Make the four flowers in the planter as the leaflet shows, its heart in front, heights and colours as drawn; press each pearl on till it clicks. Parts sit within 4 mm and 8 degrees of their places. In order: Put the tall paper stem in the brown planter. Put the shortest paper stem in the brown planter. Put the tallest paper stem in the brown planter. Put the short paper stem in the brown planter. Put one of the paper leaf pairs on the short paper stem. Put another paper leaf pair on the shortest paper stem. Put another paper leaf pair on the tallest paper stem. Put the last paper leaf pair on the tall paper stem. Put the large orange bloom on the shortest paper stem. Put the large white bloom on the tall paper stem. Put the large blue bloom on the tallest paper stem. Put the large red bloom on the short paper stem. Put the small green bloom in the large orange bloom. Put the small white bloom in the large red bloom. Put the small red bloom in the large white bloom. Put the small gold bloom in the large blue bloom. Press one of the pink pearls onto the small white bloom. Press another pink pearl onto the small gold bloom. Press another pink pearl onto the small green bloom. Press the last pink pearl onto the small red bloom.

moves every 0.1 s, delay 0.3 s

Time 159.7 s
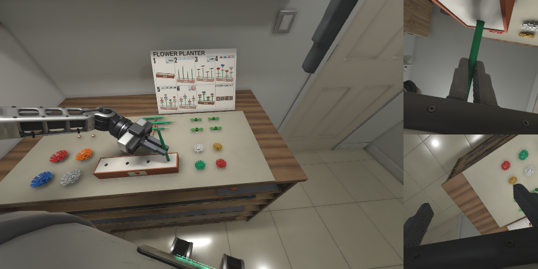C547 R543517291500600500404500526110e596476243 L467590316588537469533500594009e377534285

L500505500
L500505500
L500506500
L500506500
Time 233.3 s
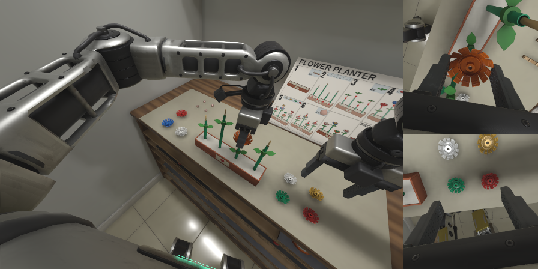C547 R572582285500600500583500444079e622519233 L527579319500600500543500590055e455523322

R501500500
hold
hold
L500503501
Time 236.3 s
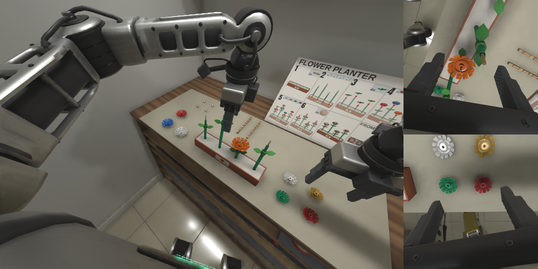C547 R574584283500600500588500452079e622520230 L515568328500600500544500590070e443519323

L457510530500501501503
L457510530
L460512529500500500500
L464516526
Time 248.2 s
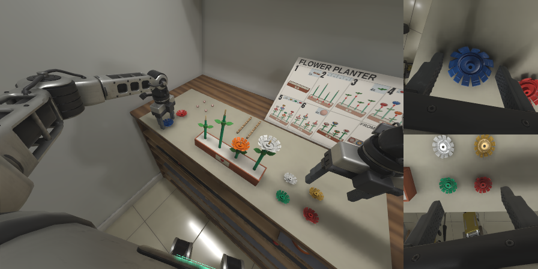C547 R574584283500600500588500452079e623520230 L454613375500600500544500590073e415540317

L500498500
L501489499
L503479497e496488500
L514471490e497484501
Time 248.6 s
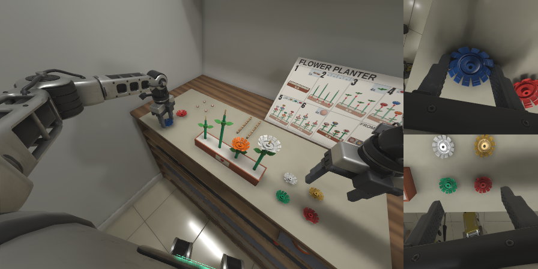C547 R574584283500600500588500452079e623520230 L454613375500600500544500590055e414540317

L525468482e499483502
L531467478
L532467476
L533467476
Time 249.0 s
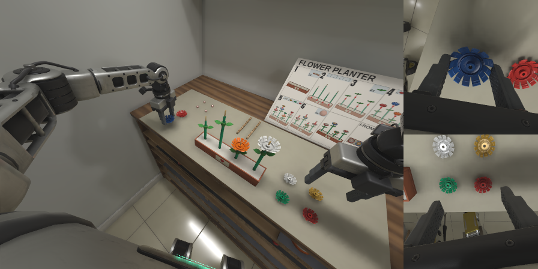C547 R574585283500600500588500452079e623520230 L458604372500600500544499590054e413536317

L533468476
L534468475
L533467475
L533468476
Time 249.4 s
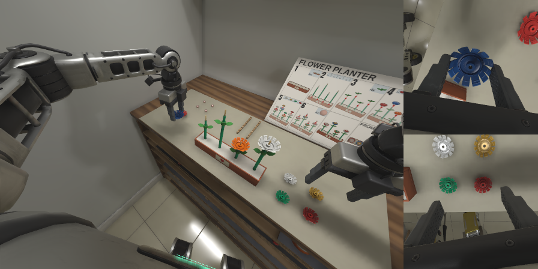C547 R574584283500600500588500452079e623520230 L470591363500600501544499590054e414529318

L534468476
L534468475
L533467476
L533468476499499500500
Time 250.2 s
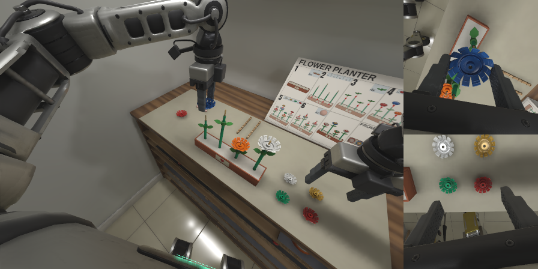C547 R574584283500600500588500452079e623520230 L501561339500600500543500590054e431516321

L512505491
L504512497
L501511499
L501506500
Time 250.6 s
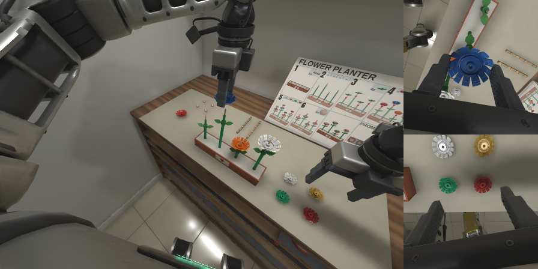C547 R574584283500600500588500452079e622520230 L512552331500600500543500590054e441509321

hold
hold
hold
L500503500
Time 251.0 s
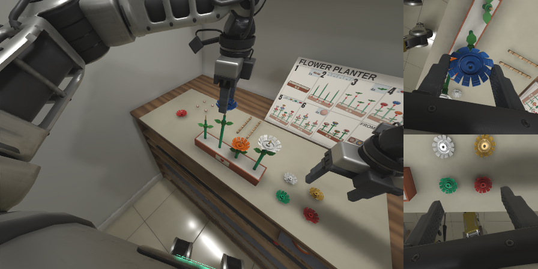C547 R574584283500600500588500452079e623520230 L513556331500600500543500590054e442511321

L500506500
L499508500
L500508500
L500510500
L500512500
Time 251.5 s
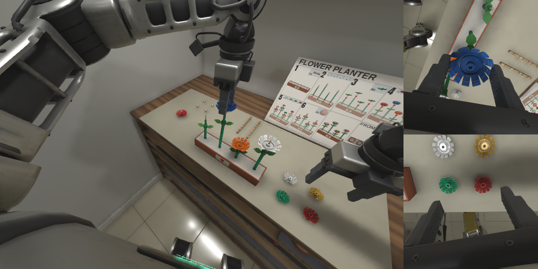C547 R574584283500600500588500452079e622520230 L513557331500600500543500590054e442512321

L500511501
L500507501
L500504500
hold
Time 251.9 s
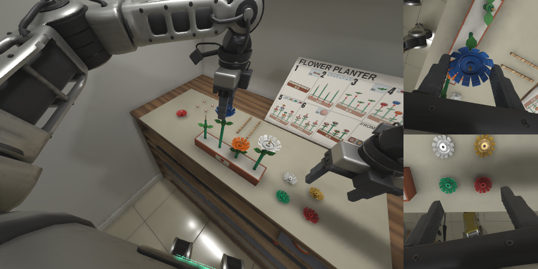C547 R574584283500600500588500452079e622520230 L513562331500600500543500590054e442514322

hold
hold
L500500500500500500512
hold
hold
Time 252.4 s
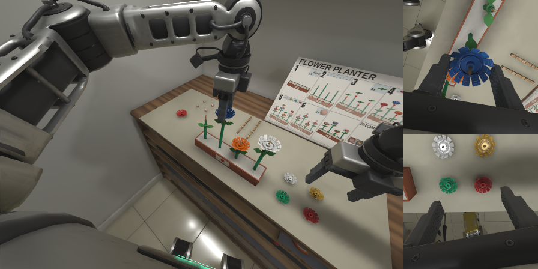C547 R574584283500600500588500452079e623520230 L513563331500600500543500590054e442515322

hold
L500493500
L500483500
L497477504501499500500
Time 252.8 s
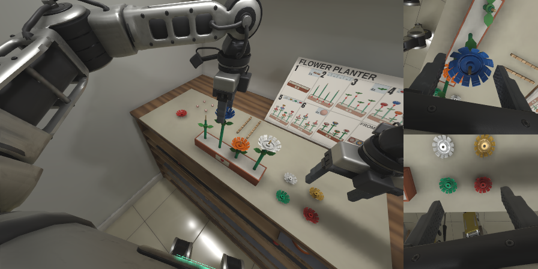C547 R574584283500600500588500452079e623520230 L513563331500600500543500590066e442515322

L491478513501497499500
L483489524500494498500
L475505535499491498500
L471516540499489498503
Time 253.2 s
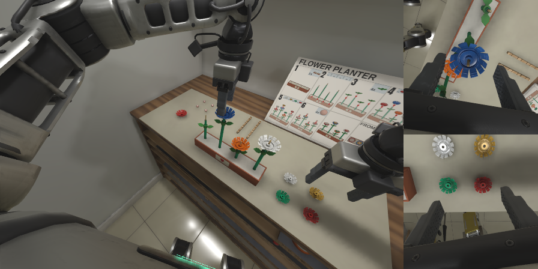C547 R574584283500600500588500452079e622520230 L513557332500600500543500590066e441512321

L470518542500489498500
L470517542500489498500
L471517542500489498500
L471518541500489497500
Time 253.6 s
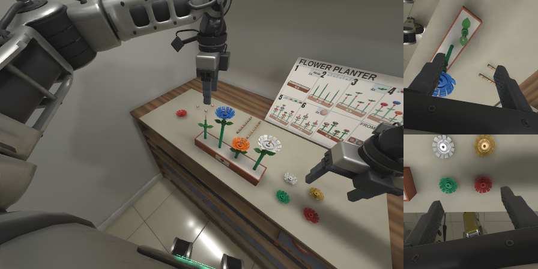C547 R574584283500600500588500452079e623520230 L501559347504600500529499596069e434514321

L471517541501489497500
L470517541501489498503
L471517542500489498500
L472519540500490498503
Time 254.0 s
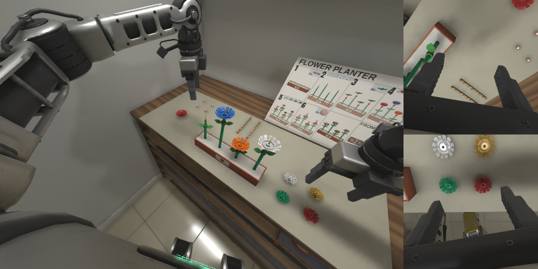C547 R574584283500600501588500452079e622520230 L490565364507600500515499599069e428519321

L475522536501490498500
L480528530501489498500
L486534523501489497500
L491541515501489497500
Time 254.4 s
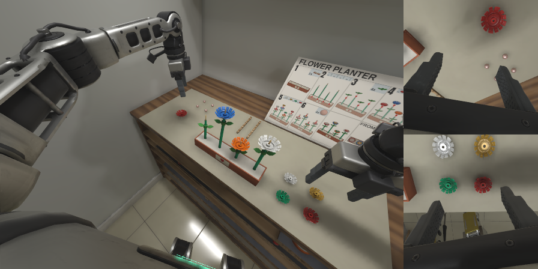C547 R574584283500600500588500452079e623520230 L476574384511599501497499600074e430524322

L496546508500489498500
L500546504500490498500
L502541502500492498500
L501531501501494498500
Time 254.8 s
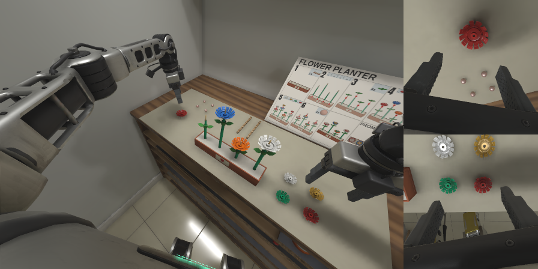C547 R574584283500600500588500452079e623520230 L470590392514599504480499598074e436531323

L501520500501496499500
L500511500500498500500
L500504500500499500500
hold
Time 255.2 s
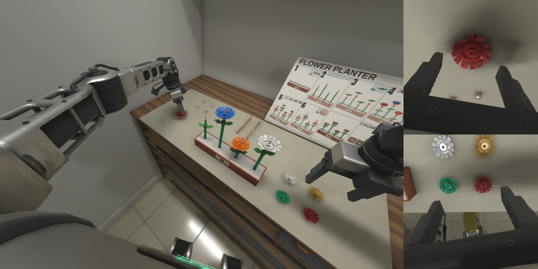C547 R574584283500600500588500452079e622520230 L470606393517598505469500595074e439540322

L499500500
hold
R499503500500498500500 L501503500
R496507501500494500500 L501509500500501500500
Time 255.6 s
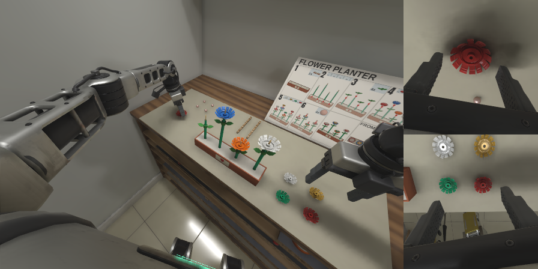C547 R574584283500600500588500452079e623520230 L470608393516598506468500595074e439542322

R491513503500490500493 L501512500
R487518504500486500500e496497518 L500509500
R485521504500484500493e495498521 L500505500500500500478
R484522505500483500500e494503524
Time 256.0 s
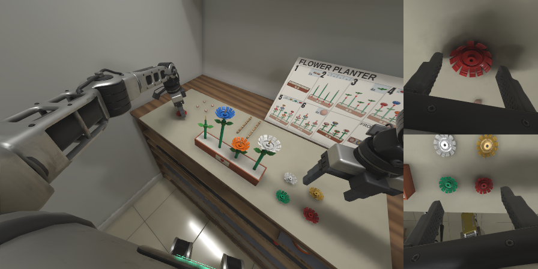C547 R573586283500600500591500458079e622520231 L470611393516598506468500595074e440542322

R484523505500483500494 L501494500
R485523505500483500500 L501484499
R486522504500485500497 L504476493500502500500
R490520503500488500500 L511472483500505500500
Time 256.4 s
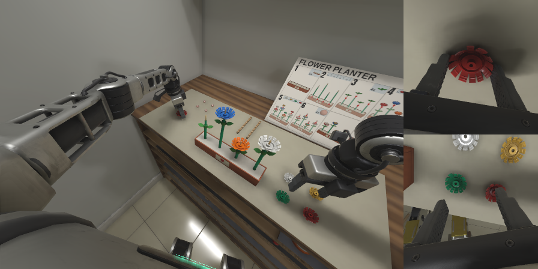C547 R566596285500600500598500481059e620521240 L470613393517598505468500595057e442544322

R493518502501491500500 L515472473500508500500
R496514501 L518471467500509500500
R499510500 L521469464499510500500
R500506500 L523468462499511500500
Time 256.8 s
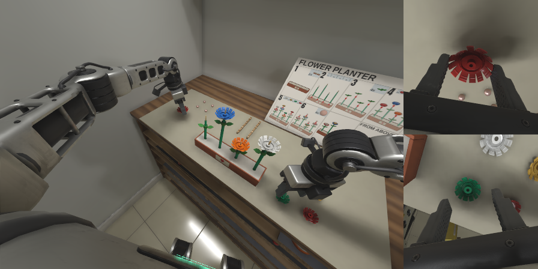C547 R561605287500600499600500502056e617524249 L474602388517598505473499596057e433539322

L523467462499511500500
Re500499500 L522467462499511500500e493482498
L523467463499511500500
L523468462499511500500
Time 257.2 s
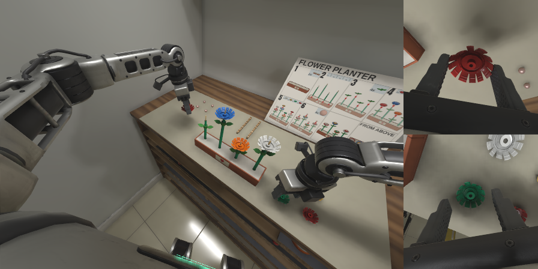C547 R560609287500600500600500504056e617527251 L481591374517599503486499599057e422533320

L523468462499511500500
L522468463500511500500
L521472466500511500500
L515489476499508500500
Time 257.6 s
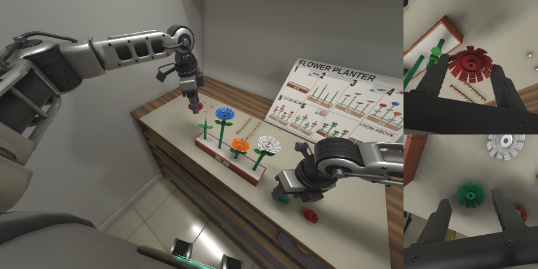C547 R560609287500600500600500504056e616527251 L491577358517599500503500600057e420526320

L509506487
L504514495
L501513498500501499500
L500507500
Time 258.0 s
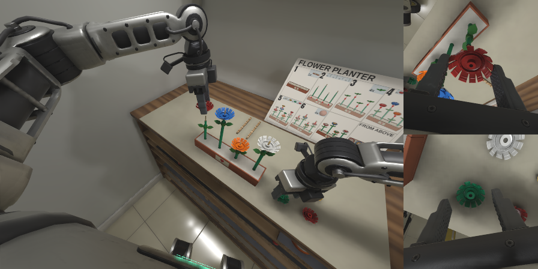C547 R560609287500600500600500504056e616527252 L500567343517599497518500598057e423521320

L499502501500500500500
hold
hold
R500506500500499500500 L500503500
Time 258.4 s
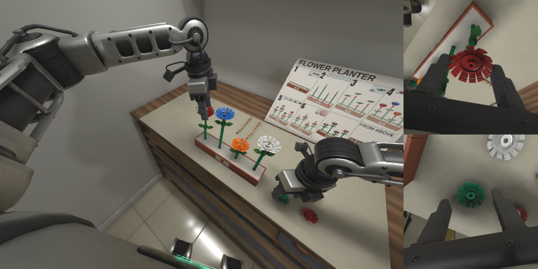C547 R560609287500600500600500504056e617527251 L500571342517598497519500598057e423524320

R500511500500498500500 L500506500
R500510500 L500508500
R500507501500499500479 L500508500
L500510500
R500501500 L500511500
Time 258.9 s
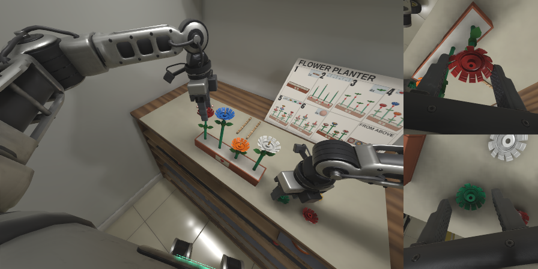C547 R560612287500600500600500505056e616528252 L500573342517598497519500598057e423524321

L500510500
L500508500
hold
hold
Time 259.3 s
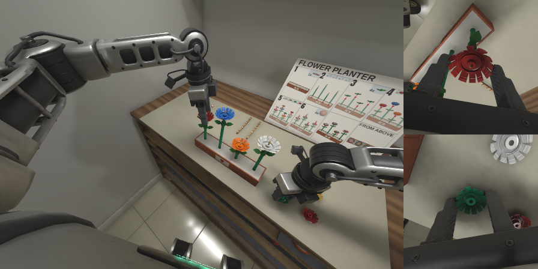C547 R560613287500600500600500506040e616529253 L500577342517598497519500598057e422526321

hold
R500490500500499500500 L500500500500500500510
R500478500500497500500 L500498500500500500509
R500463500500494500500 L499489500
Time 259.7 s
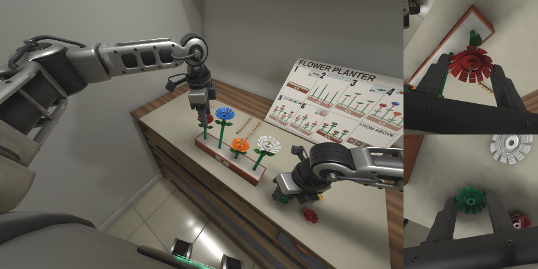C547 R560613287500600500600500506040e616529253 L500579342517598497519500598057e422527321

R500453499499492500500e502476490 L495480499
R500449500499492500500e502474489 L479485495500499501500e482490494
R499449501500492500500e501479490 L461495490500499503504
R496451503500491500500e498479495 L450503488501499503500
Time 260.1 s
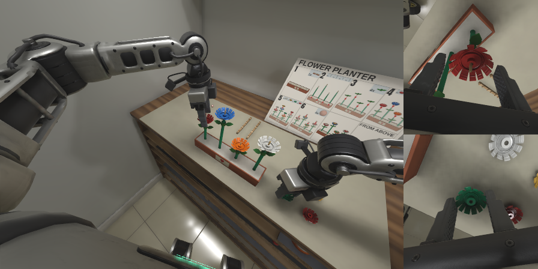C547 R560604287500600501599500511040e617525250 L500577342517598497519500598066e422526320

R494455506499491500500 L447508487501498503500
R489460510499491500500 L446510487500498504500
R485465514500491500500 L445510487500499504504
R480471519500492500500 L445509487500499504500
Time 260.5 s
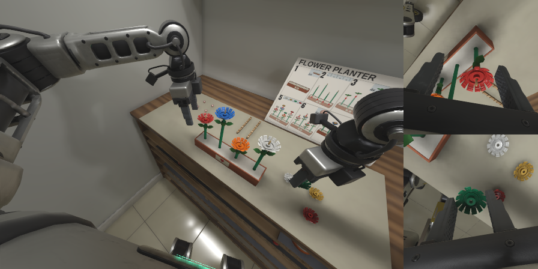C547 R559582288500600501597500523040e617514246 L485573339514599498517500598070e410523316

R476476523500492500500 L446509487500498504500
R471482528500491500500 L446509486500498504500
R468487531500491500500e469486534 L446509486500499504504
R465490533500492500500 L446509487500499503500
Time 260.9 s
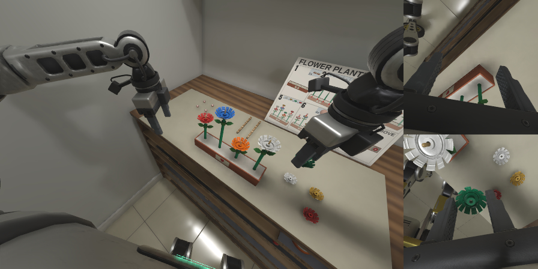C547 R554567292500600500594500535040e612507252 L464576334510599499515499599074e391526303

R464492534501492500500 L447509487500499503500
R468499531501493500500 L453508489500499503500
R474509526501494500500 L462506490500499503500
R483523518501496501500 L474504493500499503500
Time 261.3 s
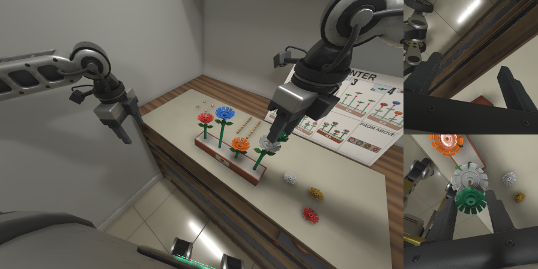C547 R540559307500600499588500548040e599501267 L438581328505600500513500599078e377528285

R490534510500498501500 L484502496
R496537504
R500533501 L498500500
R501523500501500500500
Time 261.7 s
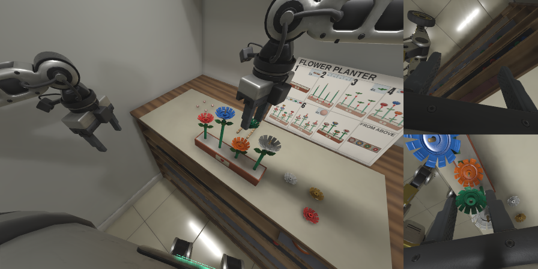C547 R528563318500600500583500556040e588503278 L421584323501600500511499599078e371529271

R501514500
R500507499
hold
R500500500
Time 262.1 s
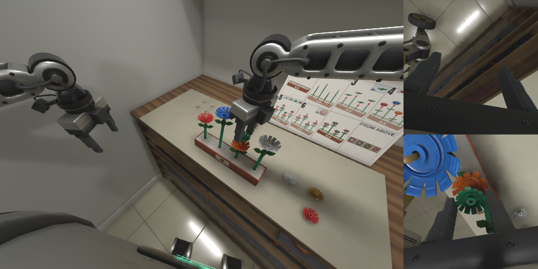C547 R527576319500600500583500556040e587510281 L419584323500600500511500599078e370529269

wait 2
R500503500
R500506500
R500507499
R500507499
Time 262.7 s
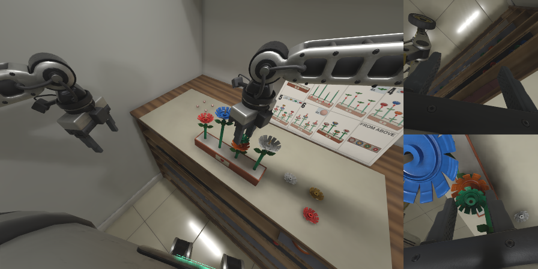C547 R527578319500600500583500556040e587511281 L419584323500600500511500599078e370529269

R500507500
R500507501
hold
R500501500
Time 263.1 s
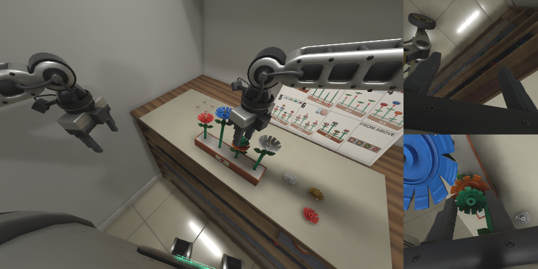C547 R527581319500600500583500556040e587512281 L419584323500600500511500599078e370529269

hold
hold
R500500500500500500510
R500500500500500500508
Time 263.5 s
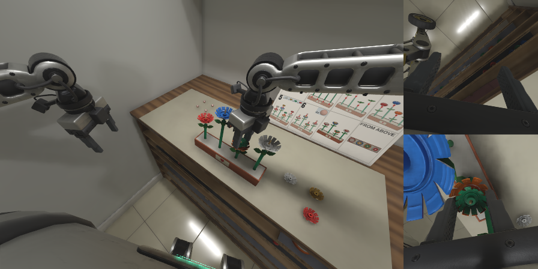C547 R527583319500600500583500556040e587513282 L419584323500600500511500599078e370529269

hold
hold
R500498500
R501489501
R504481504500500500504e500489497
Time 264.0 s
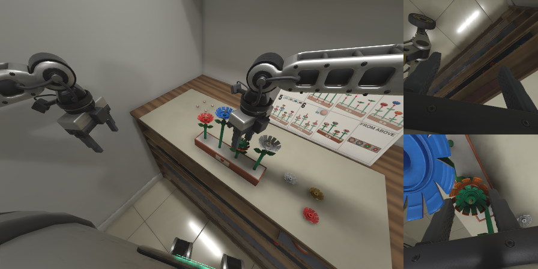C547 R527583319500600500583500556048e587513282 L419584323500600500511500599078e370529269

R515484518e502493497
R526491531500500500503e503500498
R533496534500501500500
R535498528
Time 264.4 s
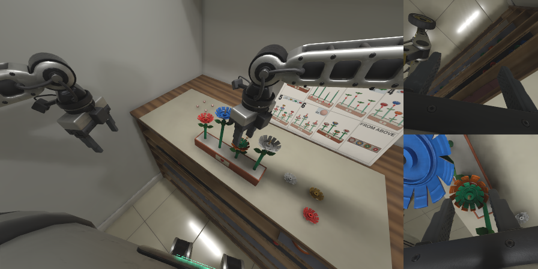C547 R528579320500600500583500556052e587511281 L419584323500600500511500599078e370529269

R535499513500501500500 L500500500
R534500497500501500500
R534501480500501499500
R533501467500501499500
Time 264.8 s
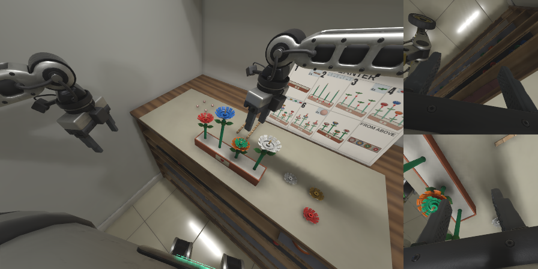C547 R541576332500600500583500556055e589512280 L419584323500600500511500599078e370529269

R533502460500501500500
R533503458500501500500
R530507460500501500500
R526513465e523505464
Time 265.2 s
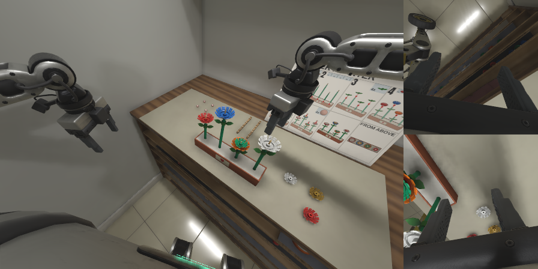C547 R556576325500600500584500554055e601512270 L419584323500600500511500599078e370529269

R520522472499501500500
R515531480
R509541489499501500500
R504546495500502500500
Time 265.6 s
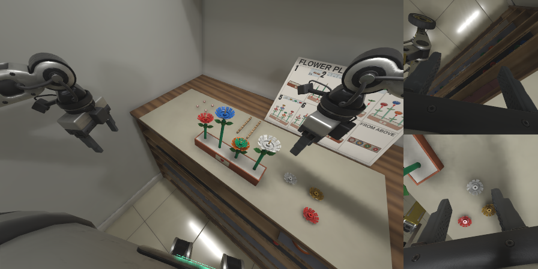C547 R569579308500600501585500553055e614514253 L419584323500600500511500599078e370529269

R501544498
R500537500
R500526500e497508507
R500515500
